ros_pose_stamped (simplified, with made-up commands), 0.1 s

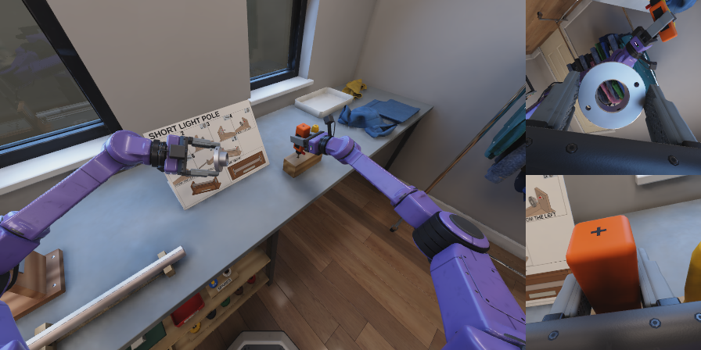R 790 -144 169, 75 61 -24, 63 -78 0, 46. L 542 137 257, 24 -91 -34, 82 0 58, 71. Base. Head 0 45. Camera 132 0 605, 71 0 -71, 0 -100 0
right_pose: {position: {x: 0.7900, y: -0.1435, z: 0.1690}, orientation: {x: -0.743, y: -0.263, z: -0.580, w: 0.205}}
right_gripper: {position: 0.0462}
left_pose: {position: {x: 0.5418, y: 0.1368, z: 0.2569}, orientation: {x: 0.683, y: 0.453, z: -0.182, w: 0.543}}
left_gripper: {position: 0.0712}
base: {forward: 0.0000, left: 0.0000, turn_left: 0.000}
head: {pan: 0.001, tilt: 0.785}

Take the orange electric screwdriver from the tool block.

right_pose: {position: {x: 0.7902, y: -0.1435, z: 0.1728}, orientation: {x: -0.743, y: -0.263, z: -0.580, w: 0.205}}
right_gripper: {position: 0.0362}
left_pose: {position: {x: 0.5418, y: 0.1368, z: 0.2572}, orientation: {x: 0.683, y: 0.453, z: -0.182, w: 0.544}}
left_gripper: {position: 0.0612}
base: {forward: 0.0001, left: 0.0000, turn_left: 0.000}
